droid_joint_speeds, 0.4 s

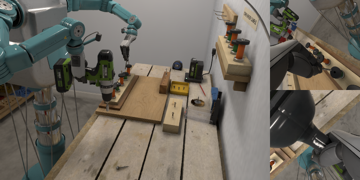R joints 54 57 -50 128 84 -99 148, 346 -183 256, -8 73 -68, 7 -67 -74, 0, tips 20 57 110, 21 45 88, 5 37 79. L joints 87 67 -102 101 124 -58 -87, 396 268 192, 10 -5 -99, 21 98 -3, 0, tips 15 -39 124, 21 -47 124, 4 -53 125. Torso joints 446. Base. Camera 748 -1034 648, -20 88 -44, 97 24 3

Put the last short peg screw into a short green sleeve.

[0.00, 0.00, 0.00, 0.01, 0.00, 0.00, 0.00, 1.00, 0.000, 0.000, 0.000, 0.000, 0.000, 0.000, 0.000, 0.000, 0.000, -0.04, -0.01, 0.01, -0.01, 0.00, -0.04, -0.07, 1.00, 0.000, 0.000, 0.000, 0.000, 0.000, 0.000, 0.000, 0.000, 0.000, 0.000, 0.000, 0.000, 0.000]
